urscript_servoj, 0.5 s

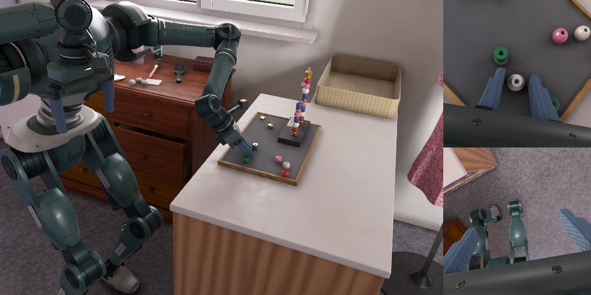R joints 130 52 -102 115 -60 98 -117, 362 -205 302, 0 0 -100, 0 -100 0, 110. L joints 87 46 -114 113 -139 88 -56, 482 285 28, 45 46 -77, 72 -69 1, 33. Torso joints 355. Base. Camera 991 -664 685, -46 72 -52, 82 56 5
servoj([2.2678, 0.9024, -1.7828, 2.0089, -1.0410, 1.7026, -2.0457]) # right
rq_move(0) # right
servoj([1.5121, 0.8088, -1.9877, 1.9758, -2.4221, 1.5275, -0.9702]) # left
rq_move(179) # left
set_torso([0.355])
set_base([0.000, 0.000, 0.0000])

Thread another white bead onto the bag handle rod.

rq_move(255) # left
set_base([0.000, 0.000, -0.0003])
